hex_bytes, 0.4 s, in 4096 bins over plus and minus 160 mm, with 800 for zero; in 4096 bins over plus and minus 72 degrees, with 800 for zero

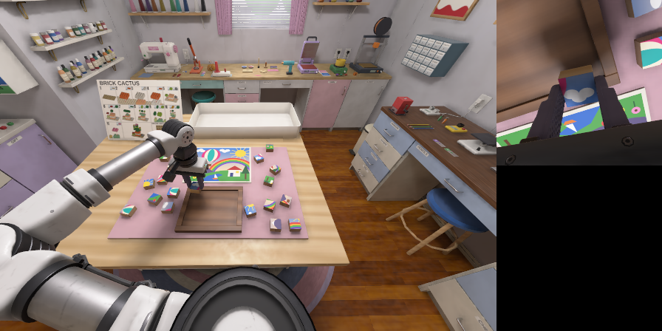R -193 496 396, -1 100 0, -99 -1 13, 35. Base. Camera 575, 0 71 71, 100 0 0

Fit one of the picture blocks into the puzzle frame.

81986683F803802765B9E800800800
